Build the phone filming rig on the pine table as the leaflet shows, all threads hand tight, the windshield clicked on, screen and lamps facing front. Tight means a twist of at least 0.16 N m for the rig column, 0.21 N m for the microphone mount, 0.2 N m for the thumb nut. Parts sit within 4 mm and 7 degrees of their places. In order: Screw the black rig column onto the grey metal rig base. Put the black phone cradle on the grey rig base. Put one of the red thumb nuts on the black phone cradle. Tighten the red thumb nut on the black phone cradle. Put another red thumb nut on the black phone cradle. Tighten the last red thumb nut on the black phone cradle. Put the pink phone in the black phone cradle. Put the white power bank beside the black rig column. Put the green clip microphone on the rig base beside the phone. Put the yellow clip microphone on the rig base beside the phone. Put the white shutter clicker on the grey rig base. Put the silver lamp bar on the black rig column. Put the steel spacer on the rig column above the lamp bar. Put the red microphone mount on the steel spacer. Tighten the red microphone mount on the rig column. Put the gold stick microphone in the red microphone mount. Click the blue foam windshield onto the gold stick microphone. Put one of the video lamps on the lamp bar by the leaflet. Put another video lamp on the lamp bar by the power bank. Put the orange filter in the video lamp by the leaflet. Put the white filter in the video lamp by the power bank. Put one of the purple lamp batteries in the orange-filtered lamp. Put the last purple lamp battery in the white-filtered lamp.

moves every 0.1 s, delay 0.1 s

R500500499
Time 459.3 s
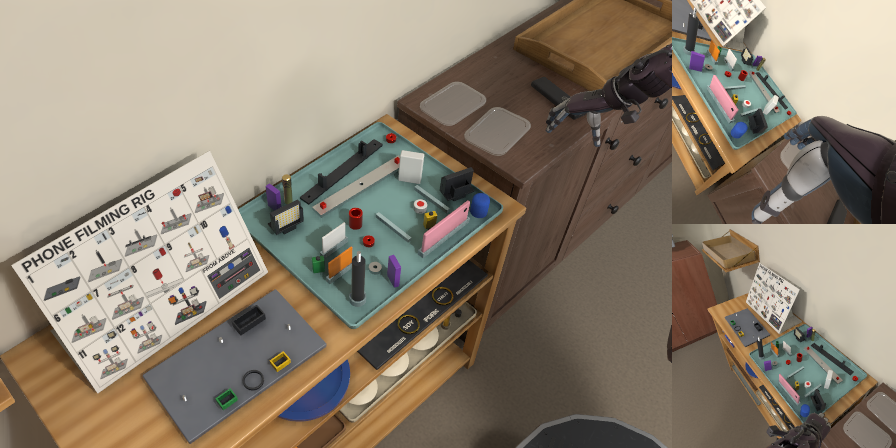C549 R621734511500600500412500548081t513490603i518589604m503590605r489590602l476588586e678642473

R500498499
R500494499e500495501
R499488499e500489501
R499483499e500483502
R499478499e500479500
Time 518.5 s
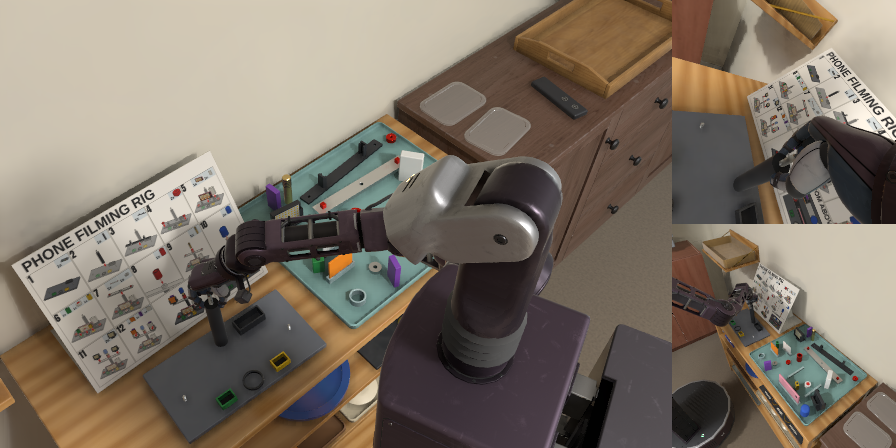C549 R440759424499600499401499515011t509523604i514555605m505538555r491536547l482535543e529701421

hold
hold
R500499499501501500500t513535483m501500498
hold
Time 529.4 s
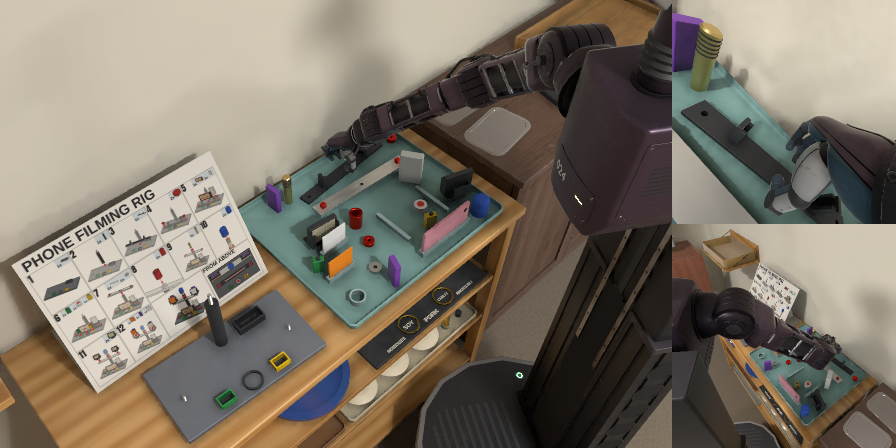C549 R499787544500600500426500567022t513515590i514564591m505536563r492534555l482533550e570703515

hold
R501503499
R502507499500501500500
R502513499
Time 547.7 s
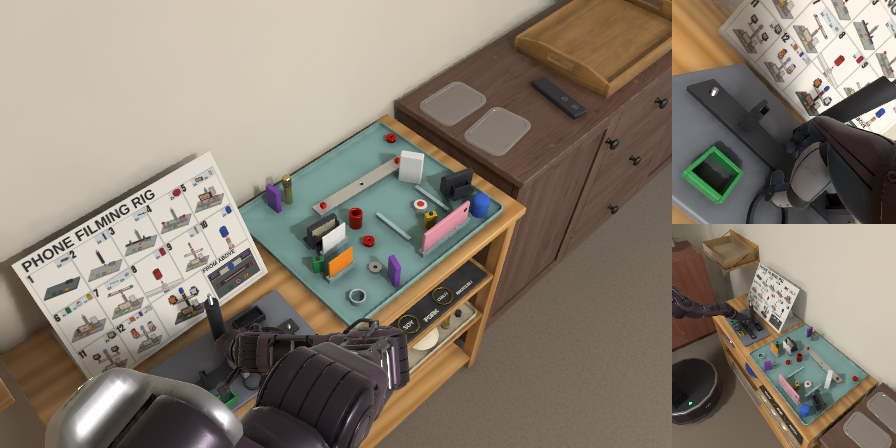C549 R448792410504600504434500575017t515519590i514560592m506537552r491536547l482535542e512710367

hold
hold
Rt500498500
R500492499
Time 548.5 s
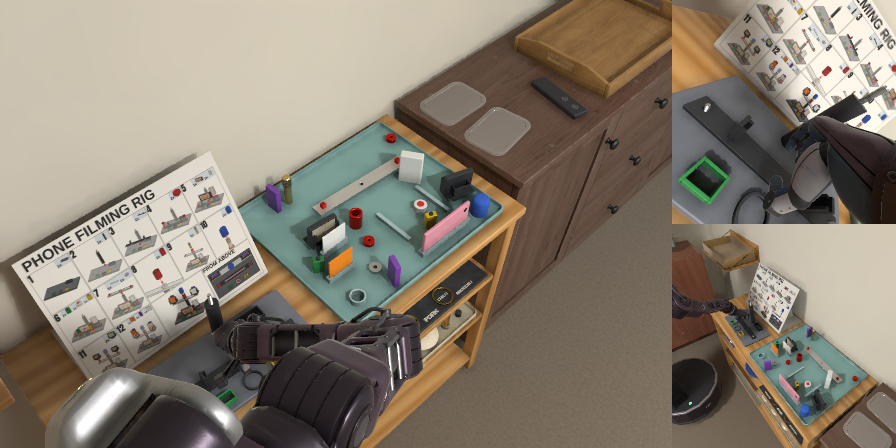C549 R448782410504600504434500575024t514514591i513563592m506537554r491536547l482535543e516706369

R499440499m500500505r500498504l501499505
R499440499500501499500m499500505r500500504
R499441500r500500504l501499503e511461522
R494448511500505500500m500500503
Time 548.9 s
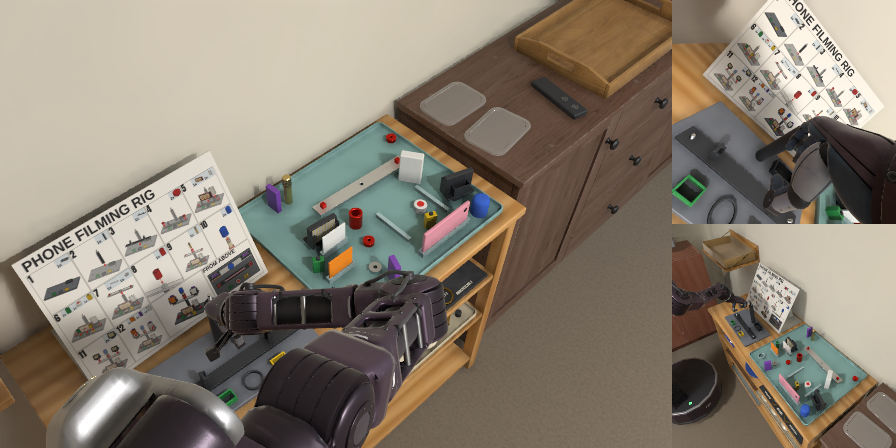C549 R448758410504600504434499575023t514515590i513563591m505537560r491534553l482533548e524694377

R488460527499509501500l500500501
R481475541499512501500r500500501l500500501
R479490548499513501500
R481500542499511500500
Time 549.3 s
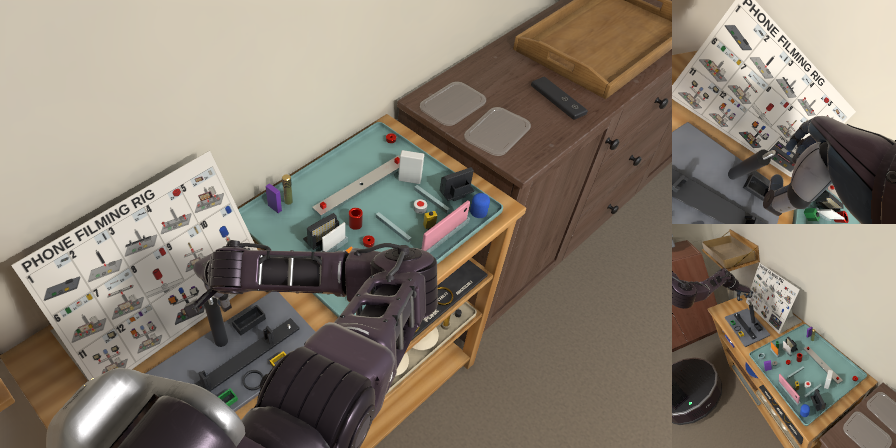C549 R443744421503600503444500583023t514515590i513563591m506537562r491534555l482533550e521687383

R485503532500508500500
R491503518501505500500
hold
R499500501
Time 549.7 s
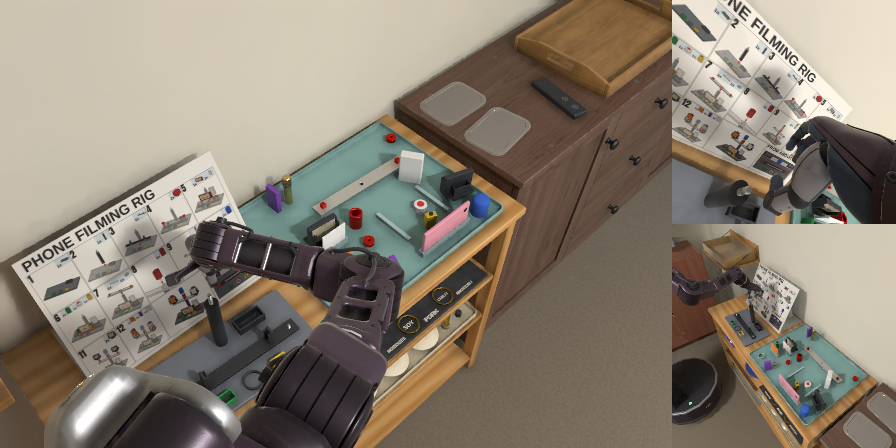C549 R438745433504600502453500588023t514515590i513563591m506537562r492534555l482533550e510692384

hold
hold
hold
B498497501
B496493503
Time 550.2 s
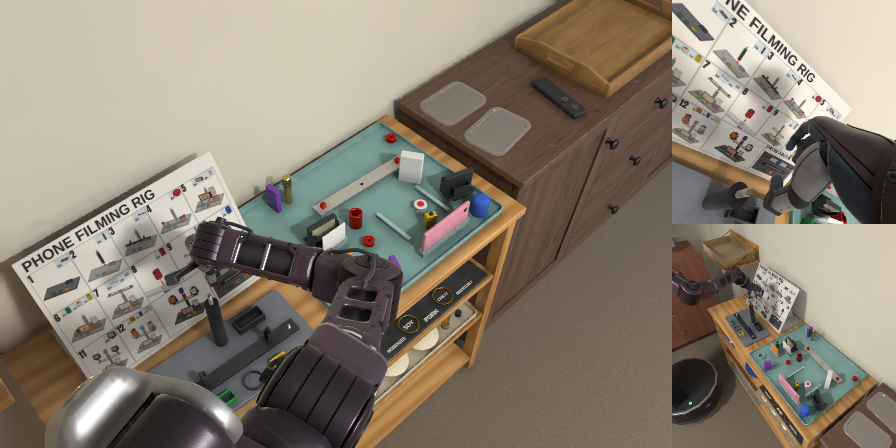C549 R438745433503600502453500588023t514515590i513563591m506537562r492534555l482533550e509692384

B493489506
B490484508
B487479510
B484474512
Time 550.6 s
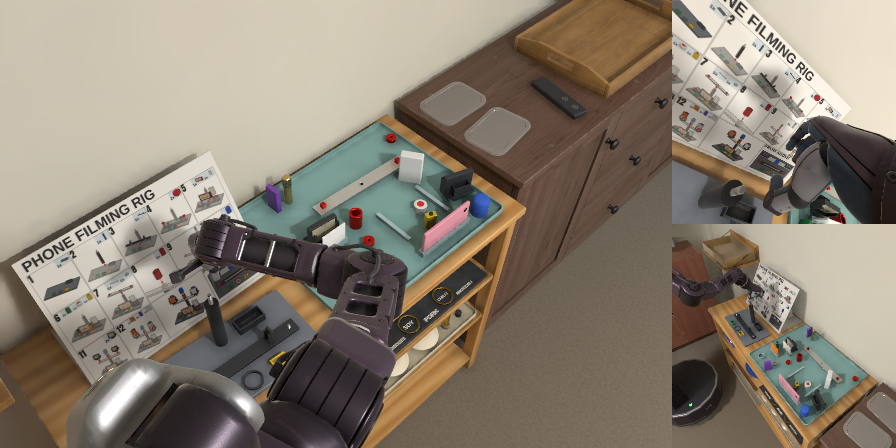C549 R440745435503600502452500588023t514515590i513563591m506537562r492534555l482533550e512692386

B482471514
B480466517
B478463519
B475458521
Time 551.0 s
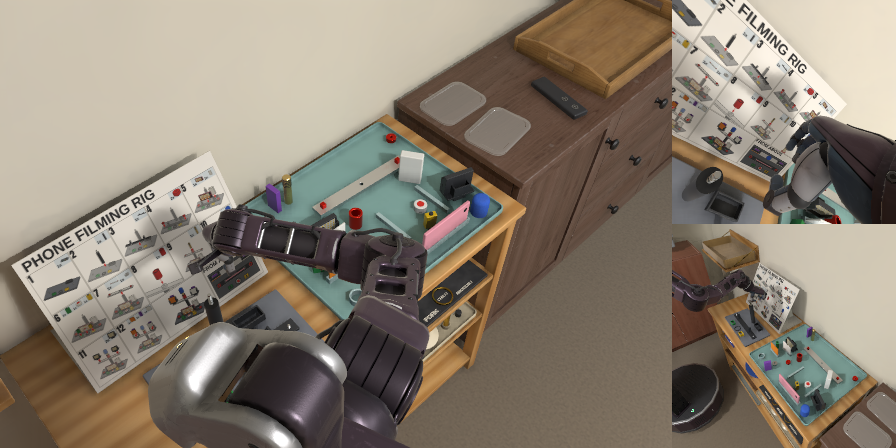C549 R446745440503600502448500586023t514515590i513563591m506537562r492534555l482533550e520692394

B472455522
B471452523
B469449525
B467445527
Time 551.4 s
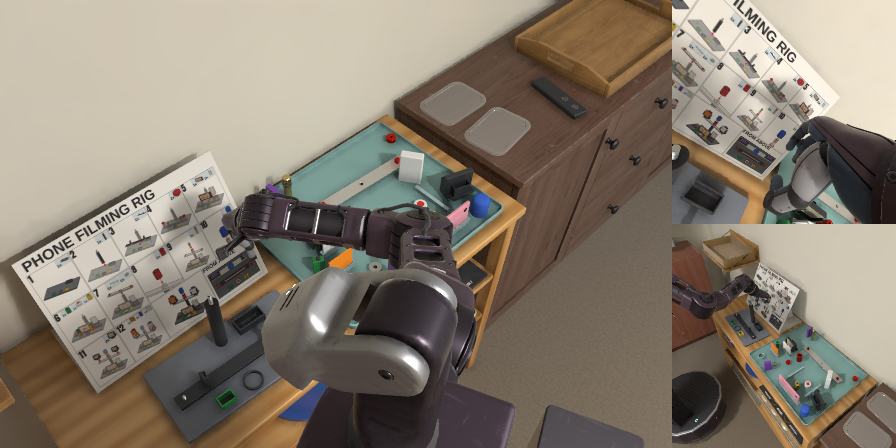C549 R455745448503600502443500582023t514515590i513563591m506537562r492534555l482533550e531692407

B466443528
B465441528
B464439529
B463437530
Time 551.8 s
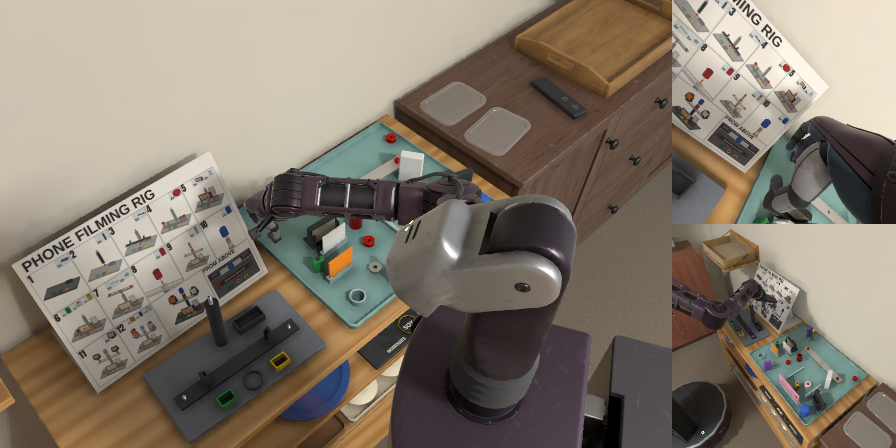C549 R465745458503600503436500577023t514515590i513563591m506537562r492534555l482533550e544692424

B463437531
B462436532
B461434533
B461434532
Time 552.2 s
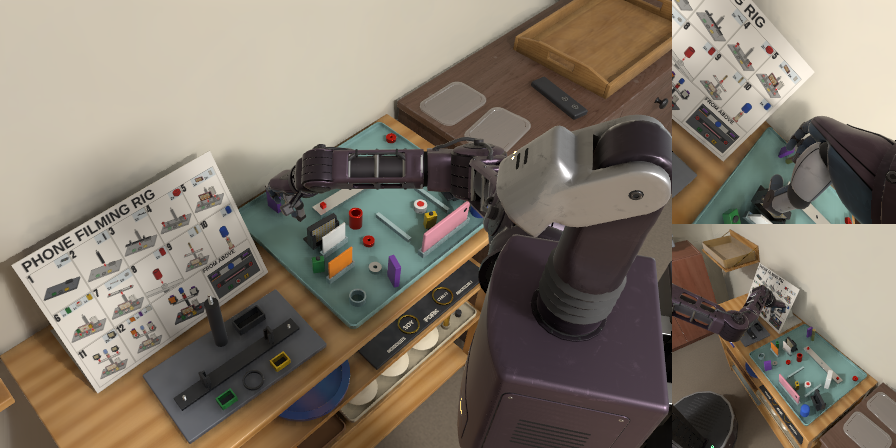C549 R475745471503600503430500571023t514515590i513563591m506537562r492534555l482533550e557692445

B461434532
R500500499 B461434532
B462436531
B463437530
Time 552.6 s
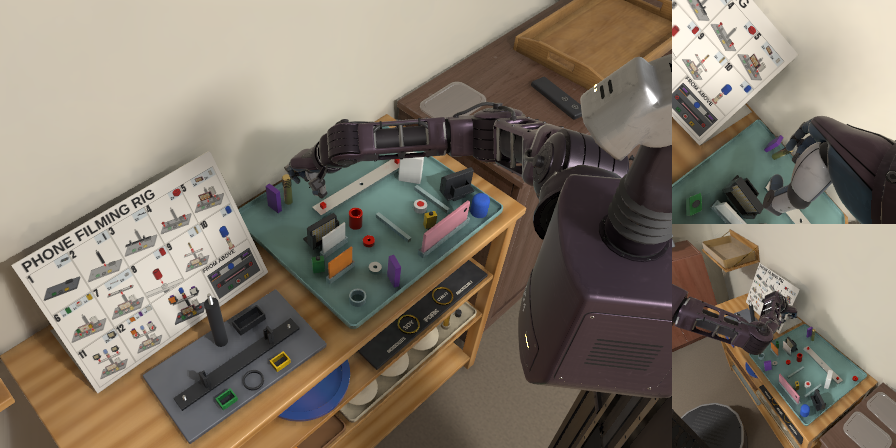C549 R484745486502600503423500564023t514515590i513563591m506537562r492534555l482533550e569692467

B464438530
B465440529
B465442529
B467444527
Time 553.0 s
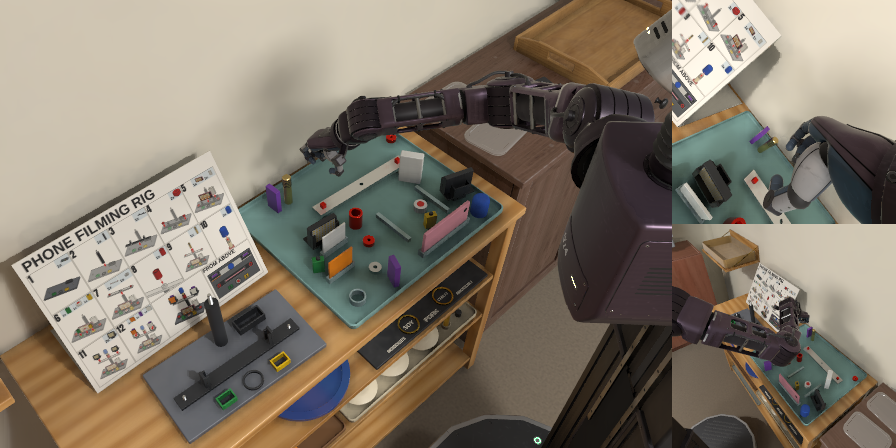C549 R491745499502600503419500558023t514515590i513563591m506537562r492534555l482533550e577692489

B469447526
B470451524
B471454523
B474457521
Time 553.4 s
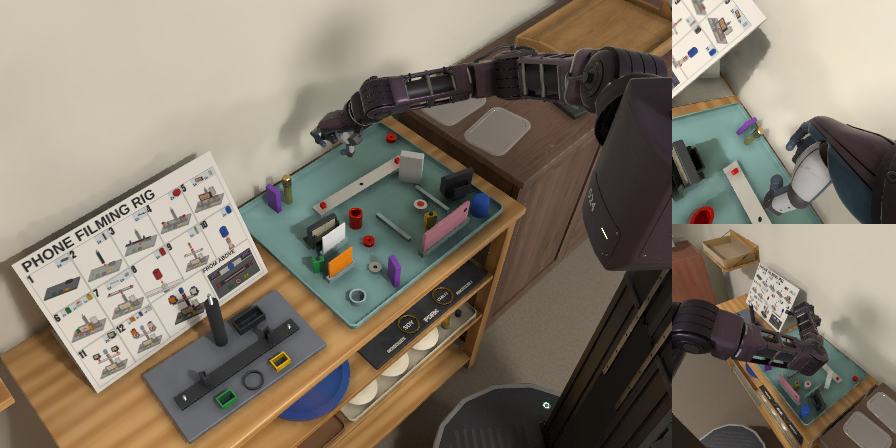C549 R497745513502600503414500551023t514515590i513563591m506537562r492534555l482533550e583692508

B477460519
B479464517
B481469515
B483473514
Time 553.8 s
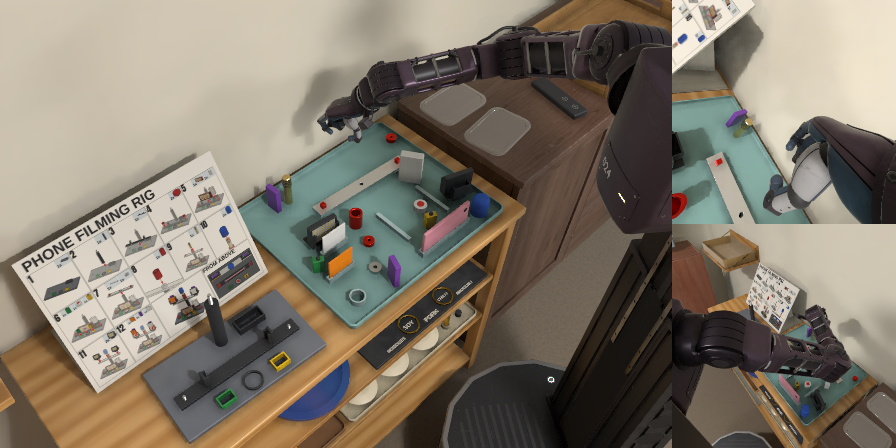C549 R500745524501600504411500546023t514515590i513563591m506537562r492534555l482533550e587692523

B486478511
B489483509
B492487506
B495491504
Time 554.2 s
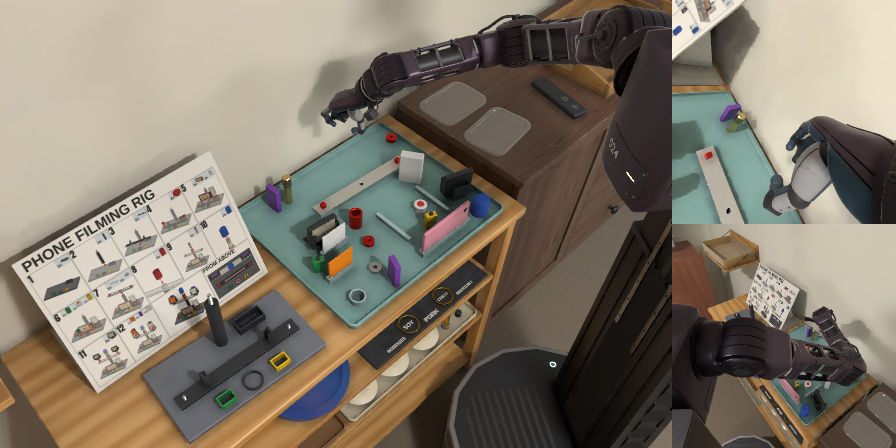C549 R502745529501600504409500542023t514515590i513563591m506537562r492534555l482533550e589692532

hold
hold
hold
hold
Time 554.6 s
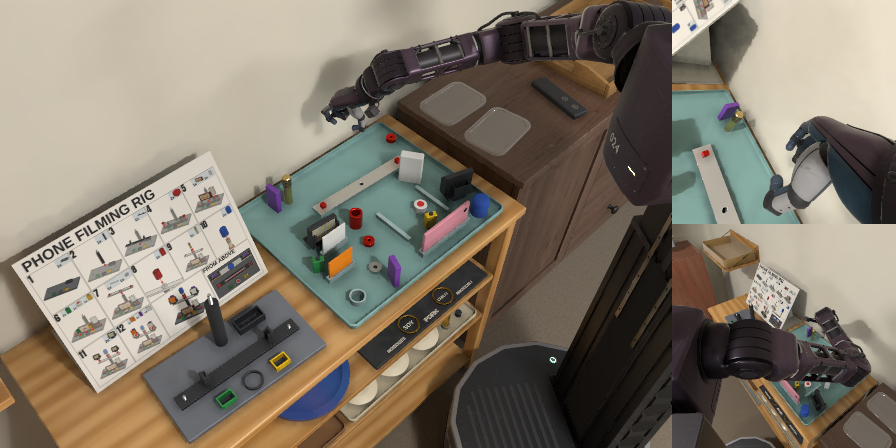C549 R502745531501600504409500542023t514515590i513563591m506537562r492534555l482533550e589692534

hold
hold
Rt500500501i500501501
Rt500498506i499505507
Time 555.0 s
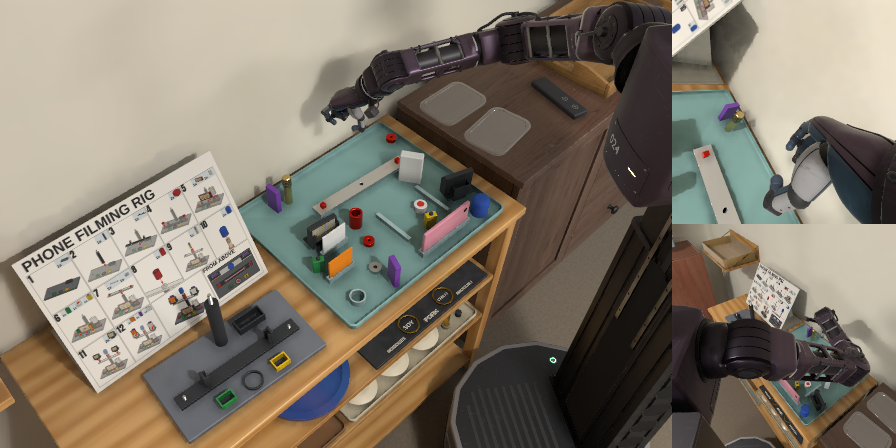C549 R502745531501600504409500542023t514515590i513563591m506537562r492534555l482533550e589692534

Rt500490512i498514512
Rt499481512i499521511
Rt501479507i501516506
Rt500485502i502508501
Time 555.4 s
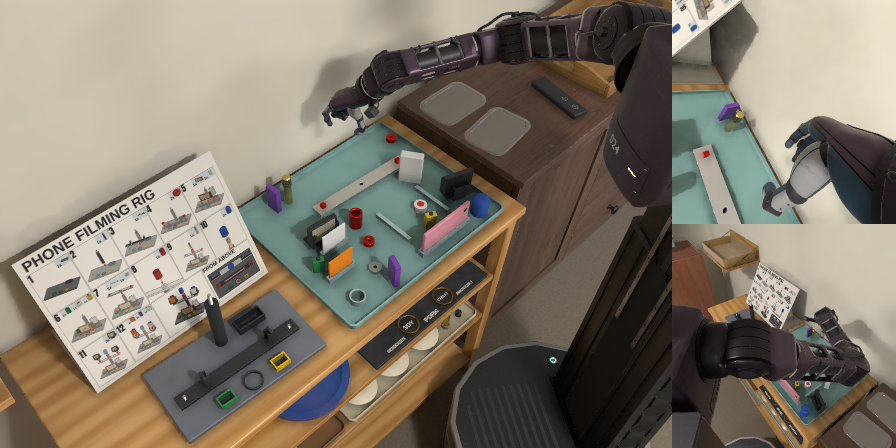C549 R502745531501600504409500542040t514505602i511579604m506537562r492534555l482533550e589692534

Rt499493499i501503499
Rt499497499
Rt499499500
R504502503500501500500t500511501i500491500
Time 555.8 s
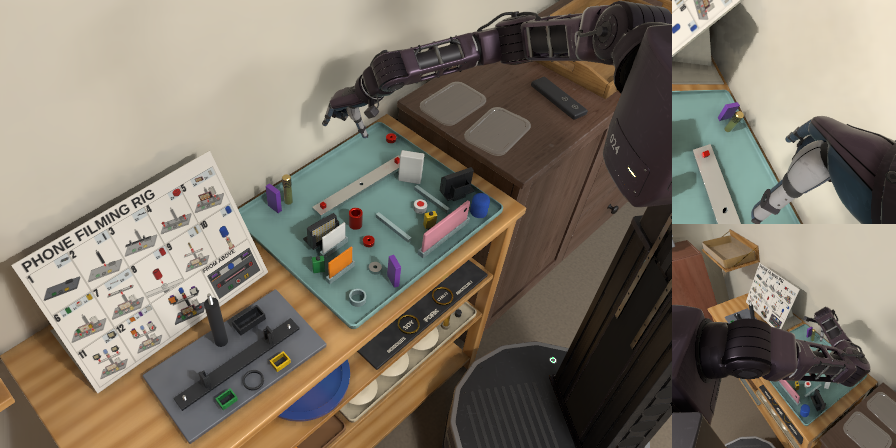C549 R502745531501600504409500542059t513490603i513586605m506537562r492534555l482533550e589692534

R511510513500504500500t500513501i500488500
R519518525500507500500t500514501
R525524533499509501500t500512500i500489500
R528527536499510501500t500512500i500494500
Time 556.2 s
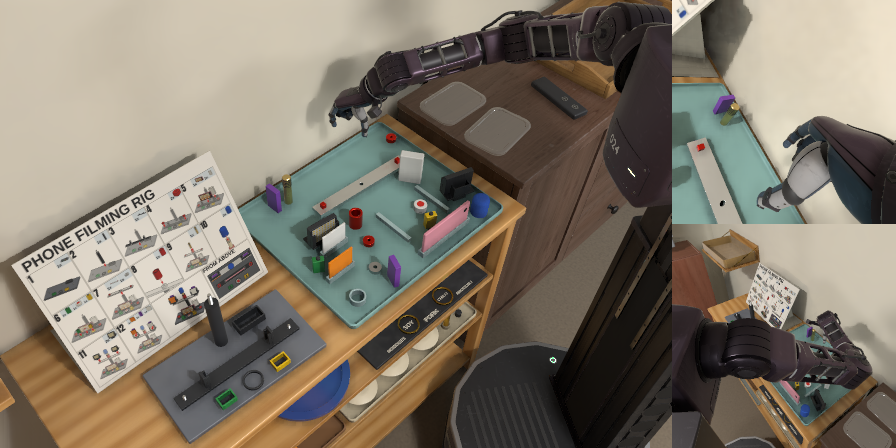C549 R506749536502600503411500546041t513502605i513574605m506537562r492534555l482533550e592692536

R529528537499510501500t500505500i500494500
R528528537500510500500t500503500i500496500
R528528537500510500500t500502500
R528529537500510501500i500496500
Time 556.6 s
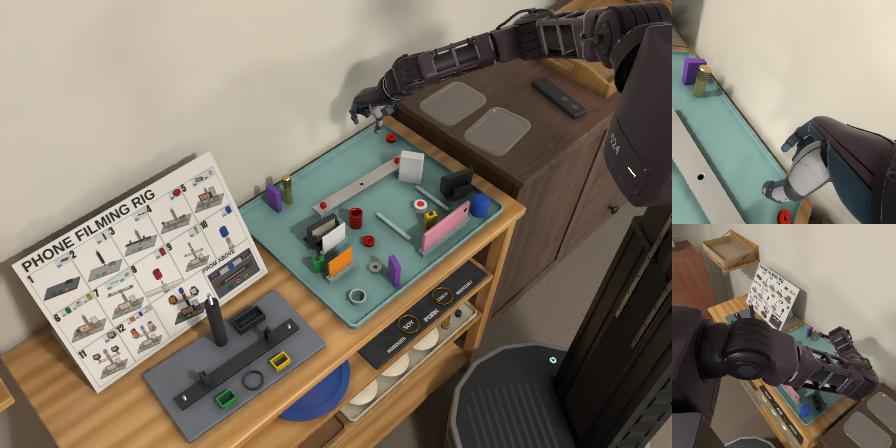C549 R517760550501600502418500558028t513511605i513567605m506537562r492534555l482533550e599693538

R528529536499510501500t500501500i500499500
R527530534499510501500t500504499i500495499
R525530531500510500500t500501500i500501500
R520529525500508500500
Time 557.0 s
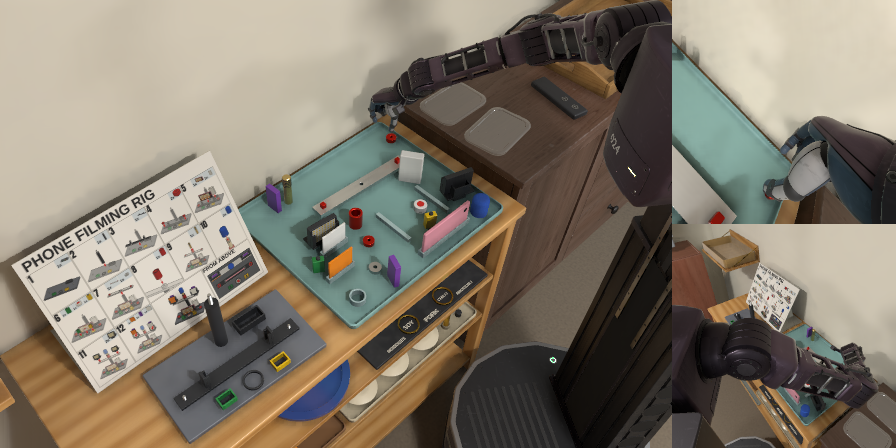C549 R528772565500600500427500568023t513514605i513563605m506537562r492534555l482533550e603695536

R511524515500505500500
R504518505
R501509500501501500500
hold
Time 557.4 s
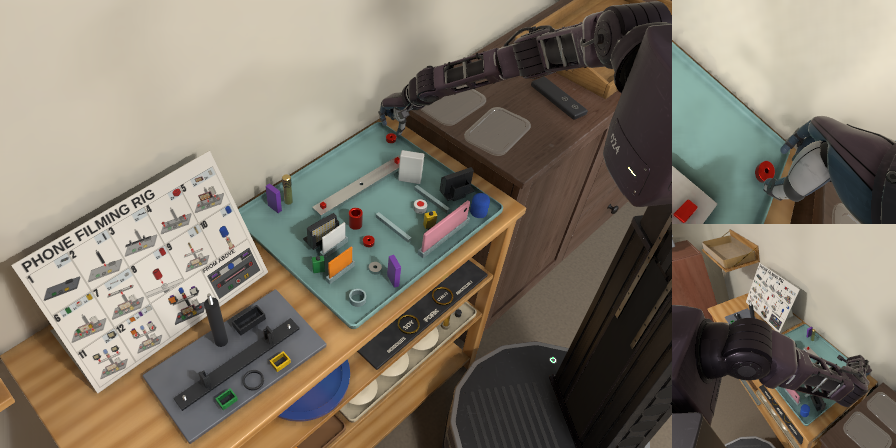C549 R533782573500600499432501574024t513514605i513565605m506537562r492534555l482533550e599700532

hold
R501504499
R500509499
R500515499500501500500
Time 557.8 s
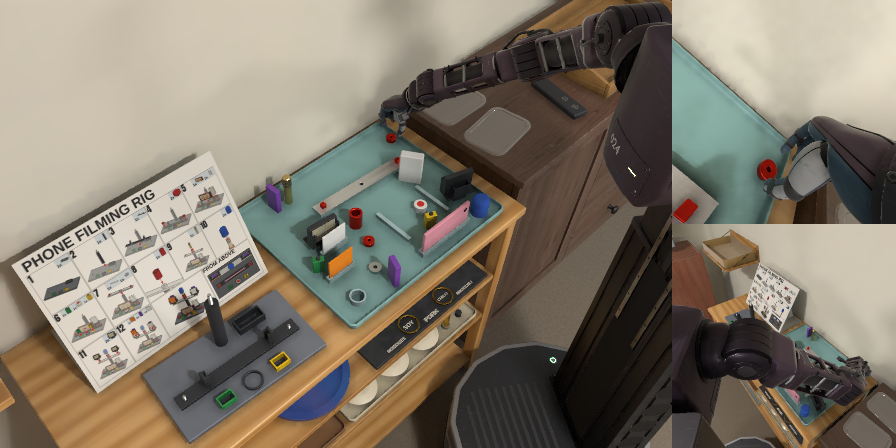C549 R533783573500600500433500574024t513514605i513565605m506537562r492534555l482533550e599701531

R500517499
R500513499
R500507499
hold
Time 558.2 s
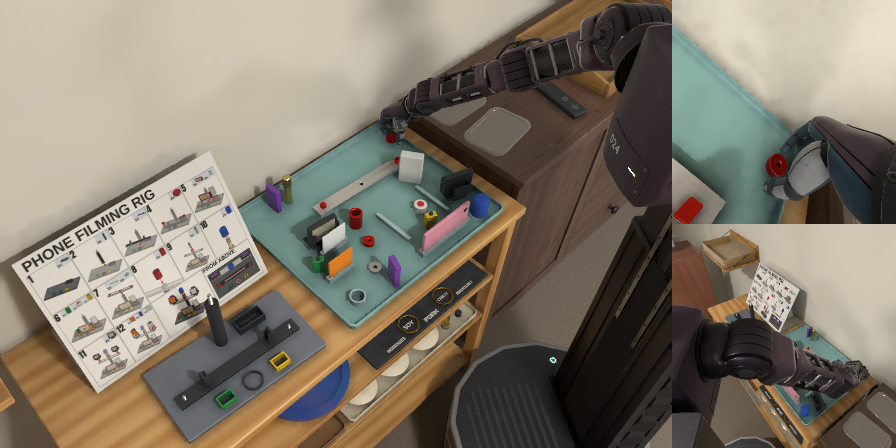C549 R533790573500600500433500574024t513514605i513565605m506537562r492534555l482533550e592704526

R501500499
hold
hold
hold
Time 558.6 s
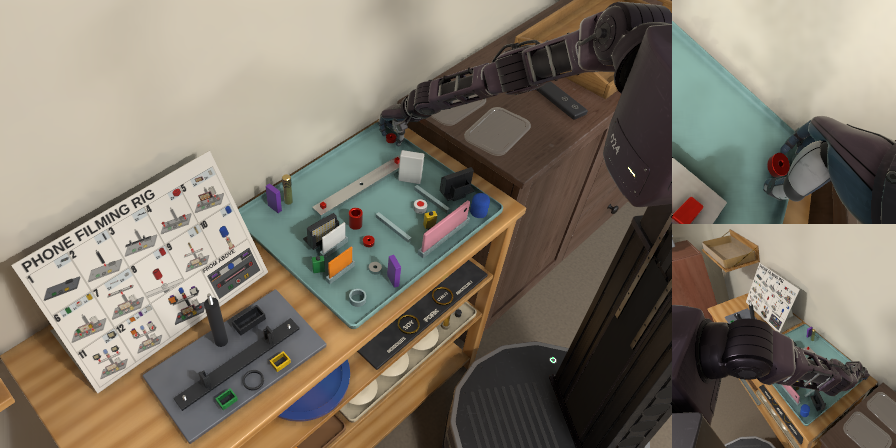C549 R533791573500600500433500574024t513514605i513565605m506537562r492534555l482533550e591704525

hold
hold
R501499498
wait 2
R501498498
hold
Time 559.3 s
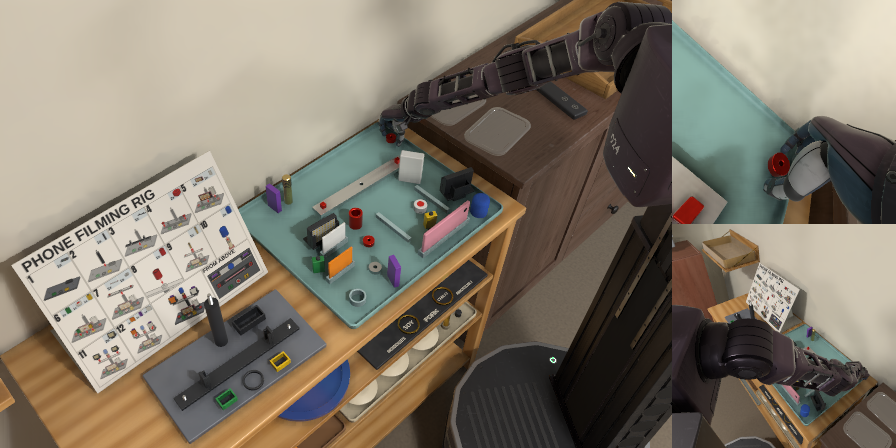C549 R533791573500600500433500575024t513514605i513565605m506537562r492534555l482533550e591704525

hold
Rt500505500i500495500
hold
Rt500505500i500495500
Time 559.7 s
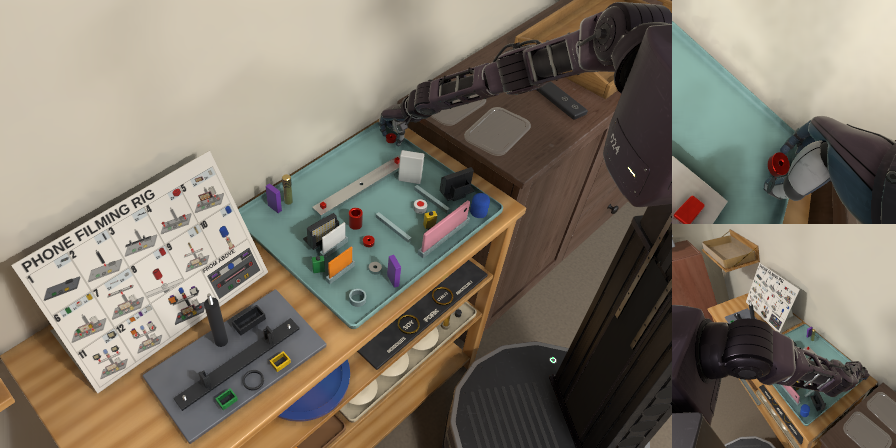C549 R533790573500600500433500575021t513516605i513562605m506537562r492534555l482533550e591704525

Rt500505500i500495500
Rt500505500i500495500
Rt500505500i500495500
Rt500503499i500496499
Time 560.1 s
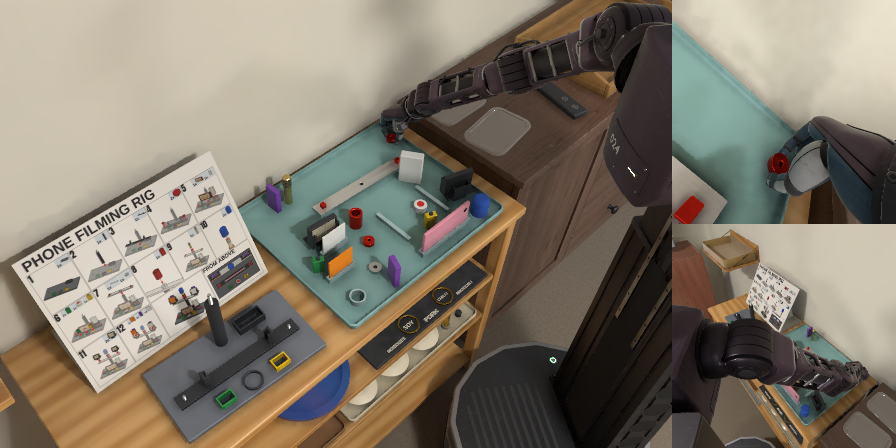C549 R533790573500600500433500575014t513521605i513558606m506537562r492534555l482533550e591704525

Rt500510497i501490497m500500498r500500498l500500499
Rt501517495i502484495m500500497l500500498
Rt501518494i502483494r500500497l501500498
R501494498t502519494i503483494m500500497l501500498
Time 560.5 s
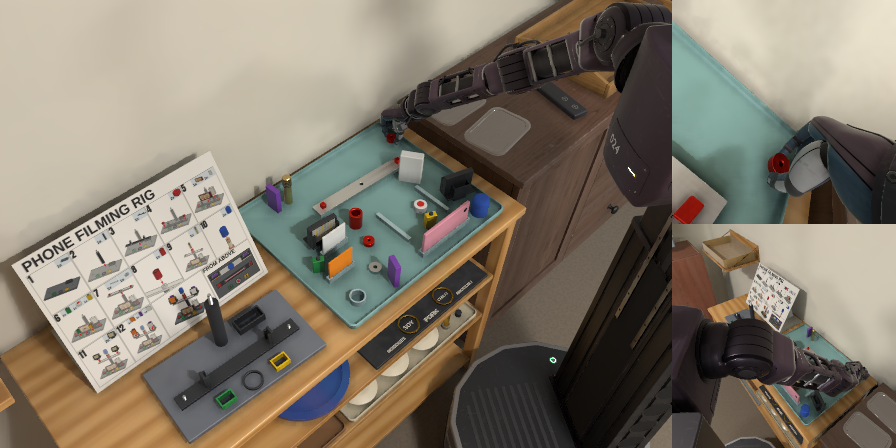C549 R533790573500600500433500575012t513522604i513556605m506537560r492534554l482533549e591704525

R501485498r500500498l501501498
R494475496500498500500t502518495m500500497r500500498
R480468491500494500500r500500498l500500498
R466466485500491500500
